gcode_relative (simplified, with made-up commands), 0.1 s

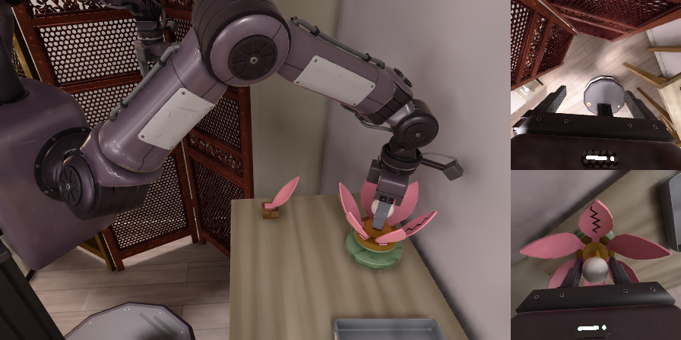R 450 -542 108, -1 7 -100, -98 -21 0, 50. L 479 147 237, 0 0 -100, 0 -100 0, 110. Base. Camera -109 -655 577, 65 51 -57, 60 -80 -3

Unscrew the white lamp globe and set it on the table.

T1 G91 G1 X1.2 Y0.1 Z-0.3 A0.0 B0.1 C-9.5 S50.3
